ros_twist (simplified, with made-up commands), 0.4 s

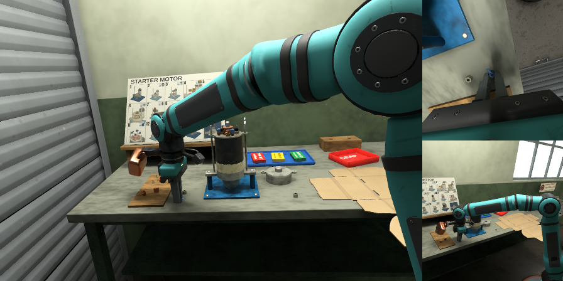R 745 210 15, 0 0 -100, -84 54 0, 11. Camera 61 352 385, 90 -35 -28, -38 -92 -8

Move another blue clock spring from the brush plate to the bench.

twist: {linear: {x: -0.001, y: -0.001, z: 0.010}, angular: {x: 0.00, y: 0.00, z: 0.00}}
gripper: {position: 0.025}
